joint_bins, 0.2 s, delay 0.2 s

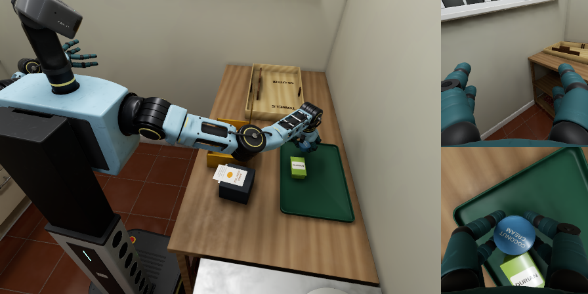R joints 22 66 -6 50 66 -69 78, 448 -704 913, 31 -13 -94, -38 -92 0, 22, tips 19 -19 130, 19 19 130, -19 24 131, -19 -25 131. L joints -21 43 33 138 -105 38 -114, 485 289 1192, 90 -43 -7, -44 -88 -20, 112, tips 19 66 131, 19 -66 131, -19 -66 131, -19 66 131. Torso joints 752. Base. Camera -442 -549 1679, 70 18 -69, 25 -97 0

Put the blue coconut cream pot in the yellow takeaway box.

118 148 135 152 144 113 139 13 128 128 128 128 127 128 128 127 128 128 129 128 128 128 128 128 128 128 128 255 128 128 128 128 128 128 128 128 128 128 128 128 128 128 128 128
